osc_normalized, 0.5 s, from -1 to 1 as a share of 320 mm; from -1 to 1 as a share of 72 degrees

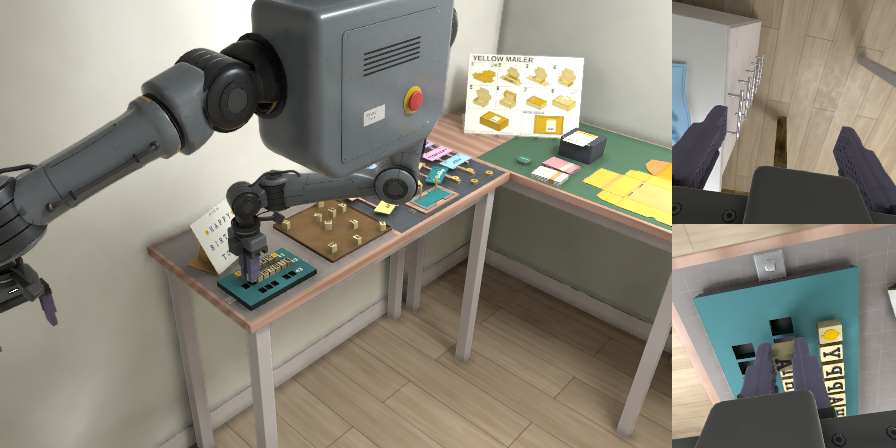R 332 3 50, 0 0 -100, 100 -1 0, 18. L 337 526 185, 0 0 -100, 0 -100 0, 94. Base. Camera -710 743 977, 60 -60 -53, -71 -71 0

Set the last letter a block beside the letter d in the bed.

[0.001, -0.004, -0.032, 0.000, 0.000, 0.000, 1.00, 0.000, 0.000, 0.000, 0.000, 0.000, 0.000, -1.00, 0.000, 0.000, 0.000]
